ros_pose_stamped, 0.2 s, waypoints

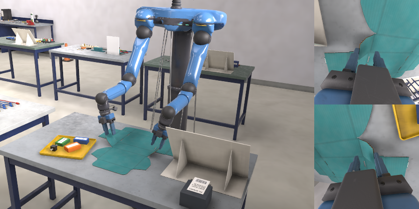R 597 -166 71, 0 27 -96, 0 -96 -27, 42. L 596 157 71, 0 -27 -96, 1 -96 27, 43. Base. Camera 2029 812 894, -85 -40 -34, -43 90 4
right_pose: {position: {x: 0.5966, y: -0.1658, z: 0.0713}, orientation: {x: -0.991, y: 0.001, z: -0.002, w: 0.136}}
right_gripper: {position: 0.0420}
left_pose: {position: {x: 0.5956, y: 0.1573, z: 0.0711}, orientation: {x: 0.990, y: 0.003, z: 0.002, w: 0.138}}
left_gripper: {position: 0.0427}
base: {forward: 0.0000, left: 0.0000, turn_left: 0.000}

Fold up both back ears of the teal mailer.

right_pose: {position: {x: 0.5960, y: -0.0915, z: 0.0775}, orientation: {x: -0.980, y: -0.003, z: 0.002, w: 0.197}}
right_gripper: {position: 0.0397}
left_pose: {position: {x: 0.5945, y: 0.0819, z: 0.0773}, orientation: {x: 0.976, y: 0.001, z: -0.001, w: 0.218}}
left_gripper: {position: 0.0406}
base: {forward: -0.0003, left: 0.0006, turn_left: 0.000}
